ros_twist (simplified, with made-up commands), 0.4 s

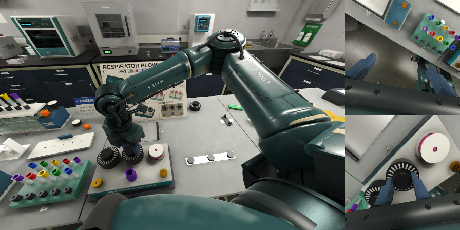R 373 -4 115, 0 0 -100, -75 -67 0, 38. L 373 424 265, 0 0 -100, 0 -100 0, 110. Base. Head -26 41. Camera 105 -36 475, 68 -33 -66, -43 -90 0

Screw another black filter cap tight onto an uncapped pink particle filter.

right_twist: {linear: {x: -0.001, y: -0.001, z: -0.001}, angular: {x: 0.01, y: 0.03, z: -1.95}}
right_gripper: {position: 0.030}
left_twist: {linear: {x: 0.000, y: 0.000, z: 0.000}, angular: {x: 0.00, y: 0.00, z: 0.00}}
left_gripper: {position: 0.110}
cmd_vel: {linear: {x: 0.000, y: 0.000}, angular: {z: 0.000}}
head: {pan: 0.00, tilt: 0.00}
